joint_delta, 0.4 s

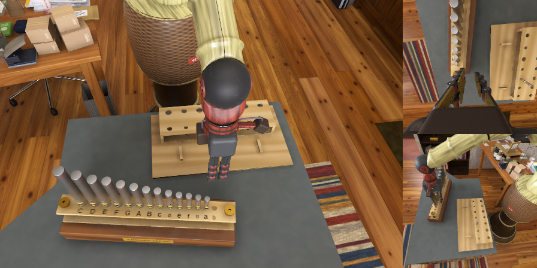R joints 20 43 20 55 0 61 96, 748 -262 252, 1 0 -100, -90 44 -1, 25. Torso joints 310. Camera 1012 -479 860, -49 32 -81, 52 85 2

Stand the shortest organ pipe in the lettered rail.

R456369592667502379638500
